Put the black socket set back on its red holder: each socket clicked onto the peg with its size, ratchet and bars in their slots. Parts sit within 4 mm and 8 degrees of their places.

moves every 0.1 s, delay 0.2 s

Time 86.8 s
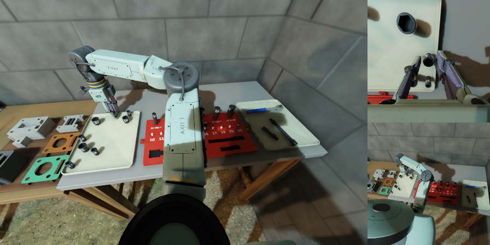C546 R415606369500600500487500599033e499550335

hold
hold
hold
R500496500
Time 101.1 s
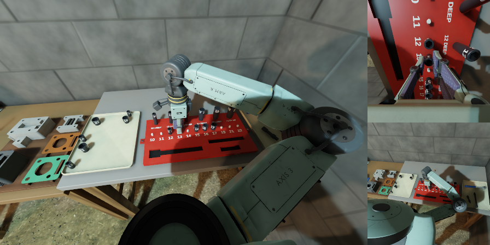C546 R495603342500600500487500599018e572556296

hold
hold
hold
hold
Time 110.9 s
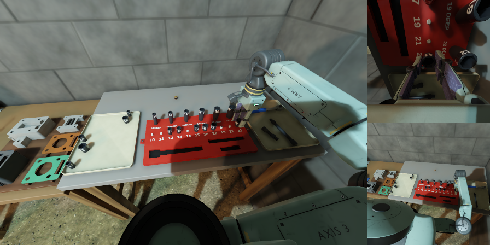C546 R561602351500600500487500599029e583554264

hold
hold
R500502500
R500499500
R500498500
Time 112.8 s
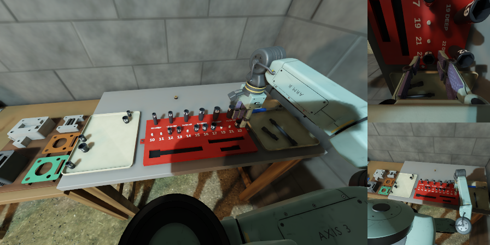C546 R560599351500600500487500599041e583552264

R441497494
R438501493
R437502493e489487521
R437502493e487488525
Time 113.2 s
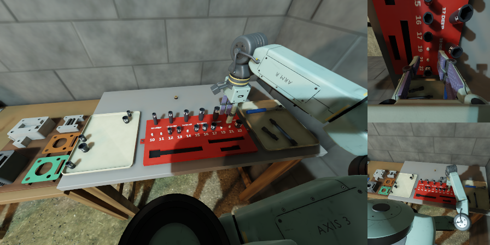C546 R541592349501600500487500599041e580546269

R437502494e489502534
R437502494e486504539
R438502494e481500539
R437501493e477504544
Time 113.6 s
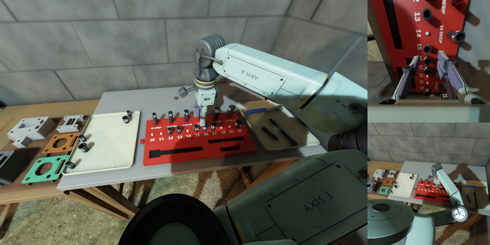C546 R511593345501600500487500599041e573543284

R438501493e473502543
R438502494e468501543
R437502493e463504545
R438502494e459501541
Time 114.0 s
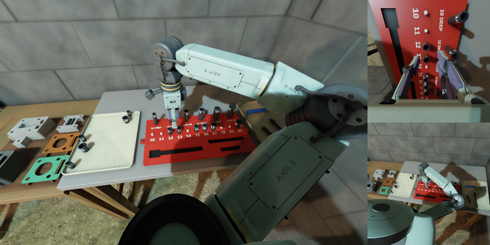C546 R484593342501600500487500599041e560543303

R438501494e455498537
R437501494e451506538
R437501494e448506534
R439502494
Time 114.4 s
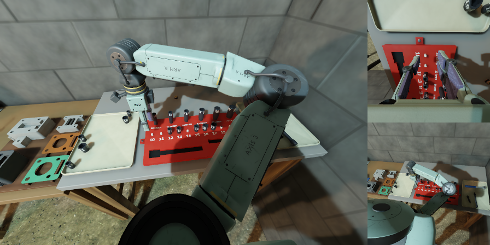C546 R460594340501600500487500599041e546542316

R437501493
R438501493
R437502494e441509517
R436502494e439515515
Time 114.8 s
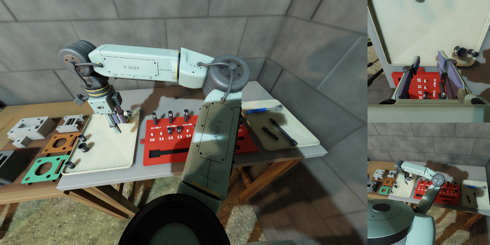C546 R434594337501600500487501599041e522542328

R441503495e443510507
R446502495
R460505496
R478511499
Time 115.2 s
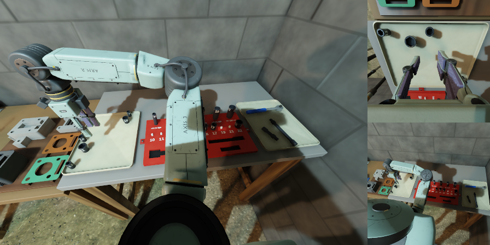C546 R407595334501600499487501599041e496546333

R493512501
R499506501
hold
hold
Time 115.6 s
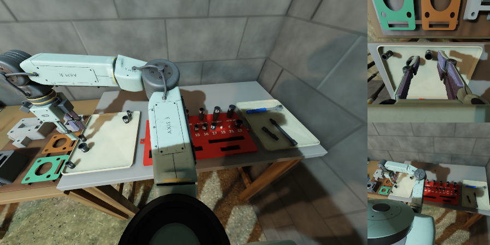C546 R395599333501600500487500599041e485548333

hold
hold
R500507500500500500493
R500514500
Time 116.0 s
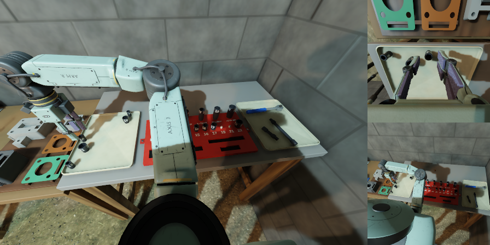C546 R396599333500600500487500599041e485548333

R500518501
R500516501
R500510500
hold
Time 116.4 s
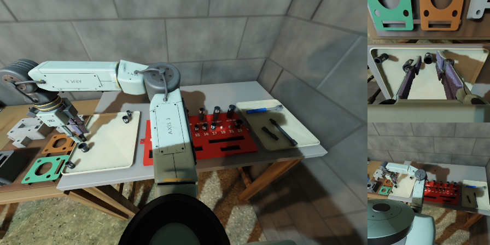C546 R396604333500600500487500599034e486550334

hold
hold
hold
R500500500500500500466
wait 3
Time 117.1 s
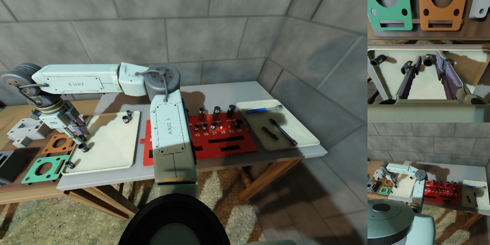C546 R396606333500600500487500599033e486551334

hold
hold
hold
hold
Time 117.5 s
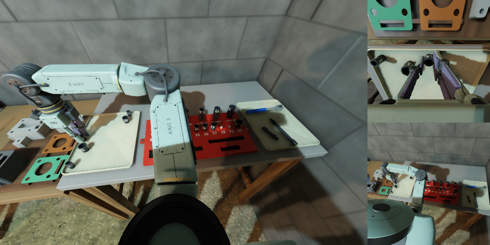C546 R396606333500600500487500599020e486551334

R500496500
R501489500
R509481501
R523476502
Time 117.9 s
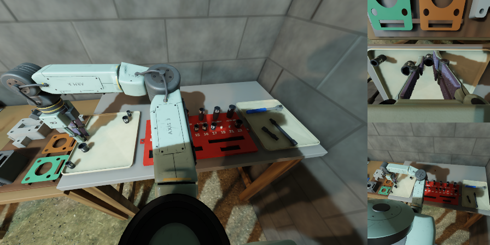C546 R396606333500600500487500599020e486551334

R539478503
R553486505
R561493506
R563495506
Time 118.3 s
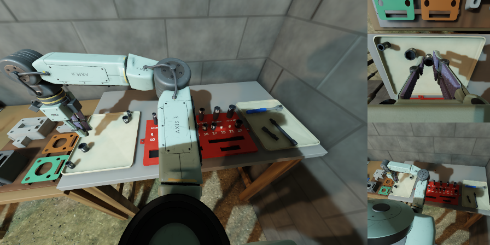C546 R408596334500600501487499599019e501546333

R563495505
R563496506
R563496506
R563495506
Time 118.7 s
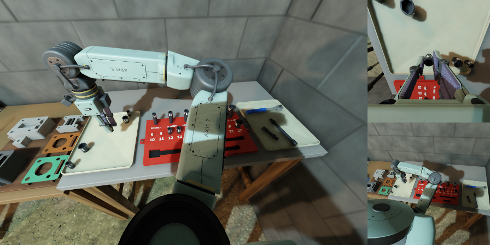C546 R431594336499600501487499599019e521546330

R563495506
R562496506
R563495506e548500462
R563495506e545498458
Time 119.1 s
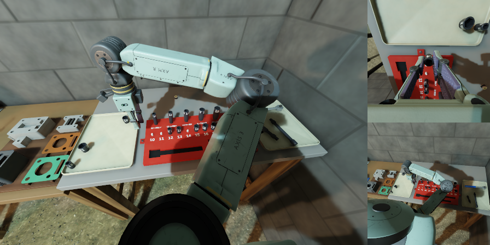C546 R458592339499600500487500599019e545549320

R563495505e540500457
R563496506e535497454
R555503505e528501460
R544517504e522509470
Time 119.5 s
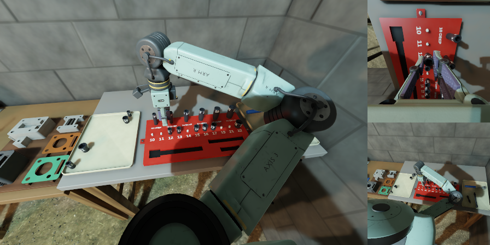C546 R485590341500600500487500599019e564551303

R528525503e515504477
R512523502e506495486
R502514500
R500506500
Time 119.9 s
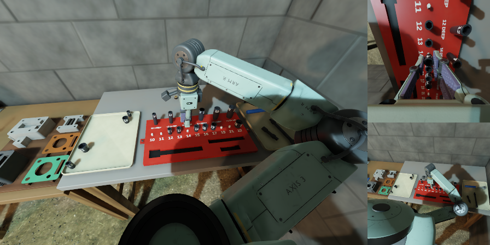C546 R505597343500600500487500599019e574551288

hold
hold
hold
hold
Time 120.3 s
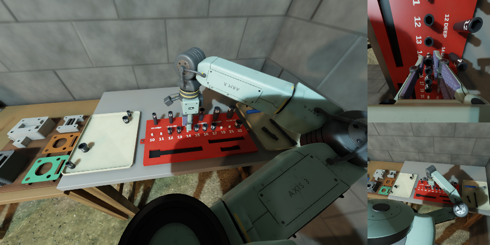C546 R505599343500600500487500599019e575551288

R499503500
R499506499
R500508499
R500509500
R500509500
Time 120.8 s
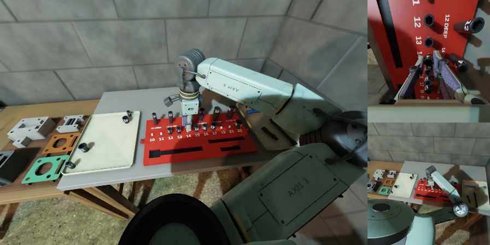C546 R504601343500600500487500599019e575552288

R500510500
R500509500
hold
hold
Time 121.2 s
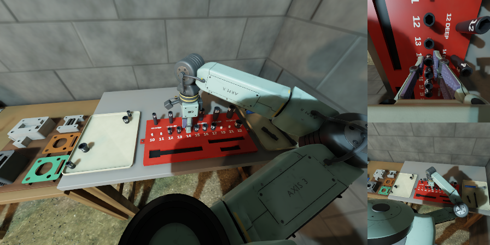C546 R504604343500600500487500599019e575553288

R500502500
R500499500
R500498500
hold
hold
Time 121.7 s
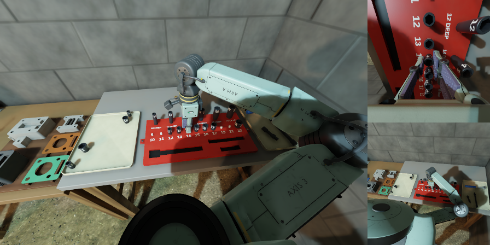C546 R504603343500600500487500599019e575553288

R500498500500500500523
hold
hold
hold
hold
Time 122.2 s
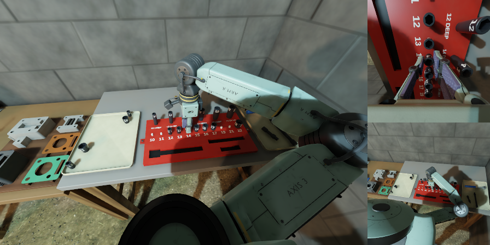C546 R504603343500600500487500599024e575553288

hold
R500496500
R500489500
R491482498
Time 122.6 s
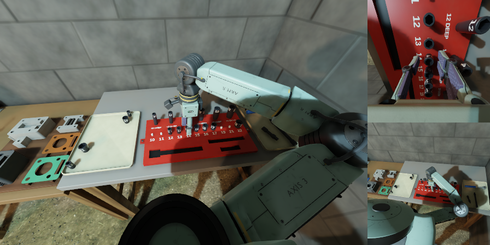C546 R504603343500600500487500599043e575553288

R476477495
R460480492
R448491489
R440499487
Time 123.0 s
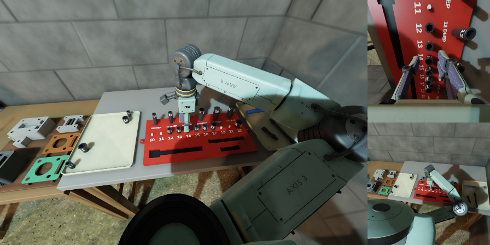C546 R498595342500600500487500599043e570546293

R436502486e464497543
R437502487e460500543
R436502487e455503543
R436501487500500501500e450505541
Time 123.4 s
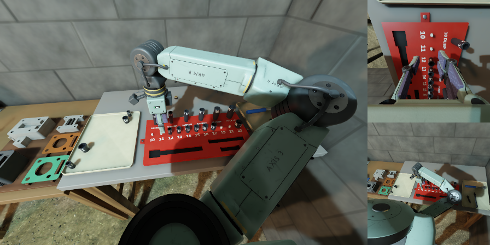C546 R472594336501600500487500599043e554543310

R437501487e447501535
R437501487e443499530
R437501487e441506528
R437502487e438507523
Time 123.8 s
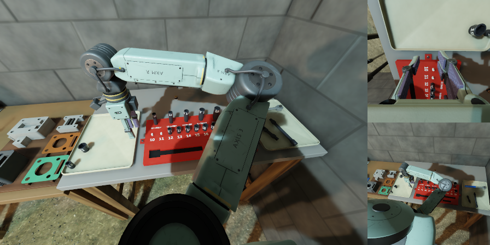C546 R445594330501600500487500599043e531543325

R436502487
R440501487
R444501489
R458506492
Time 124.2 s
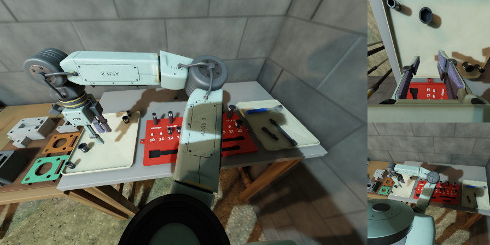C546 R421595325501600499487501599043e511544331

R478511496
R491511499
R498506501
R500502501
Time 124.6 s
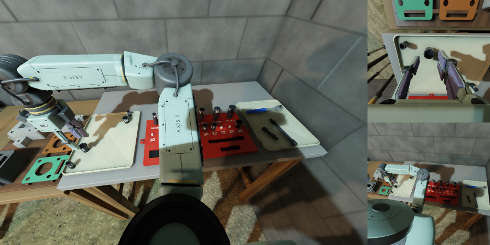C546 R403598321501600500487500599043e492544333

hold
hold
hold
R500507500
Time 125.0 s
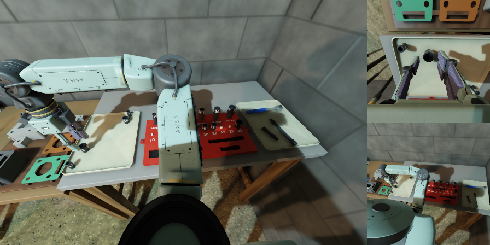C546 R403599321500600500487500599043e492545333

R501514500
R501517500
R501516501
R500510500
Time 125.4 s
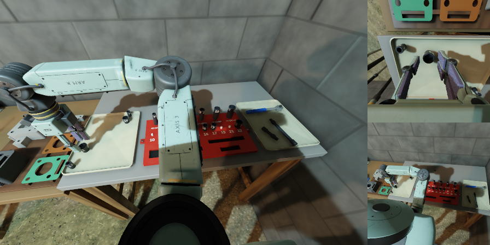C546 R403602321500600500486500599043e493546333

hold
hold
hold
hold
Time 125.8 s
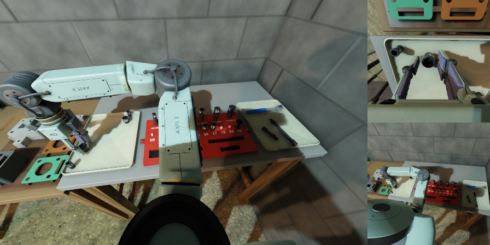C546 R403606321500600500487500599043e493548334

R500500500500500500460
R500500500500500500460
R500500500500500500460
R500500500500500500463
hold
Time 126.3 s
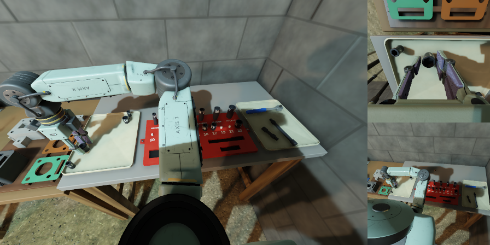C546 R403606321500600500487500599033e493548334

hold
hold
hold
R500496500
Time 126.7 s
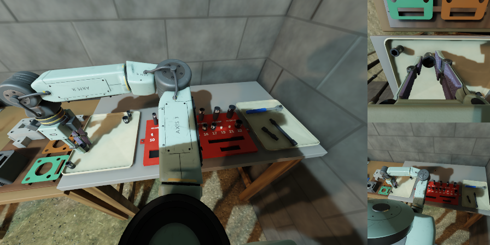C546 R403606321500600500487500599028e493548334

R500489500
R506479502
R516468503
R532469506
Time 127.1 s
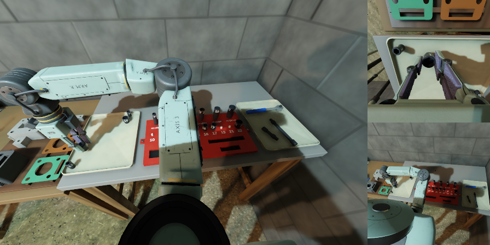C546 R404602322500600500487500599028e494546333

R548481509
R559494511
R563499512
R563500512
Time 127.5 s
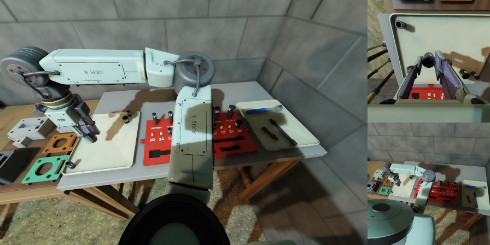C546 R419593325499600500487499599028e506542332

R563500512
R563500512
R562500511
R563500511
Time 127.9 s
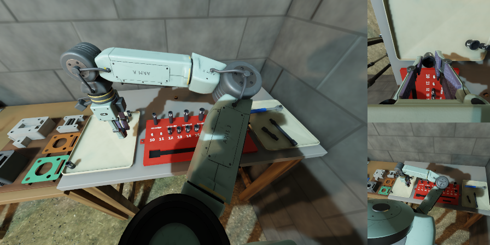C546 R449593330499600500487500599028e538547323

R564500512e550506462
R564500512e548503457
R563500512e543500454
R563500512e537499453
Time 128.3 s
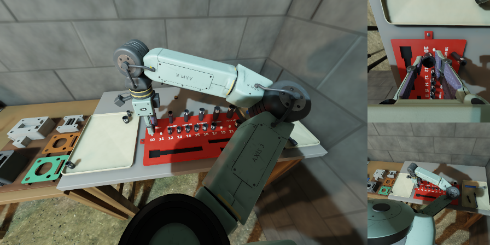C546 R476592335499600500487500599028e560551308

R563500512e531501455
R564499512e526496453
R562499512e521498458
R562499511e516501463
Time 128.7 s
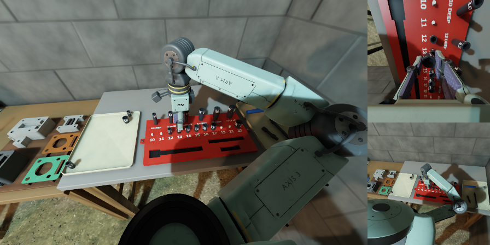C546 R499593340499600500487500599028e572552293

R561500511e512496464
R563500512e509497469
R561499512e508504478
R558503511e507507483
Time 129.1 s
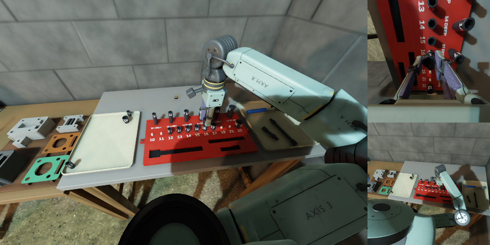C546 R530592345499600500487500599028e580551273

R551510510e503497483
R534514507e501495488
R517516504
R503513501
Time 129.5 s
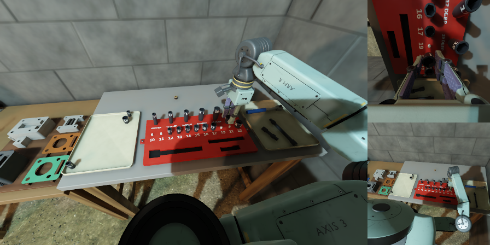C546 R549595349500600499487501599028e582552267

R500508500
hold
hold
hold
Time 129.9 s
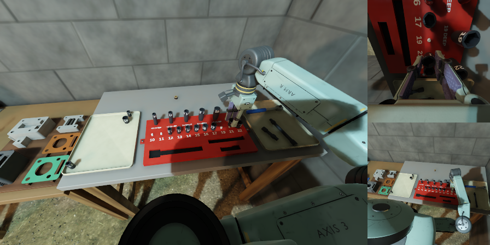C546 R552600349500600500487500599028e583553266

hold
R499502501
R498506501
R499508500
R500508500
R500509500
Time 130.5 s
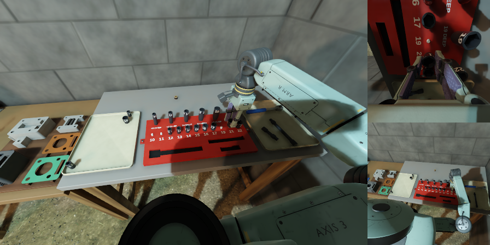C546 R551601350500600500487500599028e583553266

R500510500
R500509500
hold
hold
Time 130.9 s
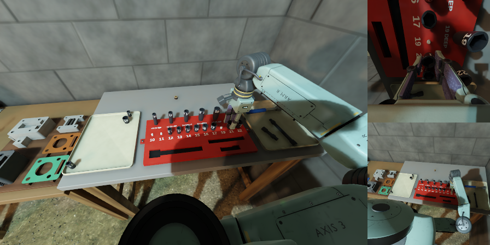C546 R552604350500600500487500599028e583555266

R499502501
R499499501
R499498500
hold
hold
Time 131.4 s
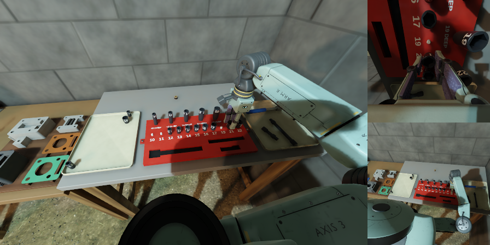C546 R551603349500600500487500599028e583555266

R499498500500500500514
R499498500500500500512
hold
hold
hold
